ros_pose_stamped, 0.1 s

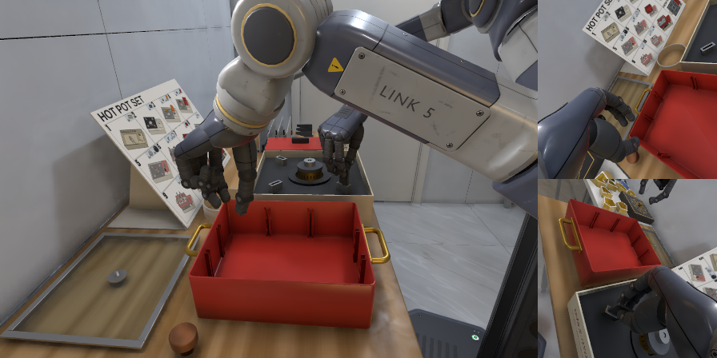R 313 115 115, 1 4 -100, 45 89 4, 3, tips 15 37 124, 24 54 126, 6 55 126, -10 42 56, -22 41 51. L 383 431 192, 0 0 -100, -97 26 0, 24, tips 15 -27 124, 24 -66 125, 7 -66 125, -10 -40 66, -21 -39 60. Base. Camera 161 735 399, 42 -80 -43, -89 -45 -5
right_pose: {position: {x: 0.3131, y: 0.1154, z: 0.1147}, orientation: {x: -0.233, y: -0.972, z: -0.022, w: 0.001}}
right_gripper: {position: 0.0027}
right_thumb: {thumb_x: 0.0152, thumb_y: 0.0371, thumb_z: 0.1243}
right_index: {index_x: 0.0242, index_y: 0.0543, index_z: 0.1260}
right_middle: {middle_x: 0.0063, middle_y: 0.0553, middle_z: 0.1255}
right_ring: {ring_x: -0.0098, ring_y: 0.0421, ring_z: 0.0562}
right_little: {little_x: -0.0217, little_y: 0.0415, little_z: 0.0507}
left_pose: {position: {x: 0.3829, y: 0.4314, z: 0.1920}, orientation: {x: 0.608, y: -0.794, z: 0.000, w: 0.000}}
left_gripper: {position: 0.0239}
left_thumb: {thumb_x: 0.0153, thumb_y: -0.0273, thumb_z: 0.1240}
left_index: {index_x: 0.0238, index_y: -0.0664, index_z: 0.1251}
left_middle: {middle_x: 0.0066, middle_y: -0.0660, middle_z: 0.1251}
left_ring: {ring_x: -0.0098, ring_y: -0.0404, ring_z: 0.0658}
left_little: {little_x: -0.0209, little_y: -0.0392, little_z: 0.0596}
base: {forward: 0.0000, left: 0.0000, turn_left: 0.000}

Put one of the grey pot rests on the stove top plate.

right_pose: {position: {x: 0.3130, y: 0.1152, z: 0.1151}, orientation: {x: -0.233, y: -0.972, z: -0.022, w: 0.001}}
right_gripper: {position: 0.0082}
right_thumb: {thumb_x: 0.0152, thumb_y: 0.0336, thumb_z: 0.1243}
right_index: {index_x: 0.0238, index_y: 0.0583, index_z: 0.1259}
right_middle: {middle_x: 0.0063, middle_y: 0.0588, middle_z: 0.1255}
right_ring: {ring_x: -0.0099, ring_y: 0.0415, ring_z: 0.0561}
right_little: {little_x: -0.0213, little_y: 0.0415, little_z: 0.0506}
left_pose: {position: {x: 0.3827, y: 0.4311, z: 0.1922}, orientation: {x: 0.609, y: -0.794, z: 0.000, w: 0.000}}
left_gripper: {position: 0.0243}
left_thumb: {thumb_x: 0.0152, thumb_y: -0.0274, thumb_z: 0.1240}
left_index: {index_x: 0.0237, index_y: -0.0657, index_z: 0.1251}
left_middle: {middle_x: 0.0066, middle_y: -0.0661, middle_z: 0.1250}
left_ring: {ring_x: -0.0099, ring_y: -0.0403, ring_z: 0.0657}
left_little: {little_x: -0.0207, little_y: -0.0392, little_z: 0.0597}
base: {forward: -0.0001, left: -0.0001, turn_left: 0.000}
